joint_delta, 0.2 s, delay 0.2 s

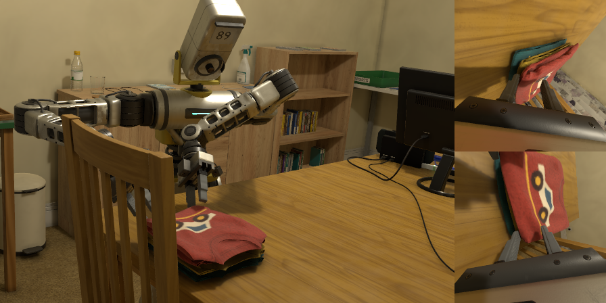R joints 87 77 -89 107 -83 41 -90, 517 -282 826, 58 45 -67, 64 25 73, 44. L joints 116 -11 -116 99 -125 65 47, 465 -141 824, 77 -20 -61, 64 25 73, 44. Torso joints 226. Base. Camera 1672 -626 1302, -88 40 -25, 40 91 8

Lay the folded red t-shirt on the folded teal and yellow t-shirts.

R498556509550510507492500 L511476526519515537521500 B500500500
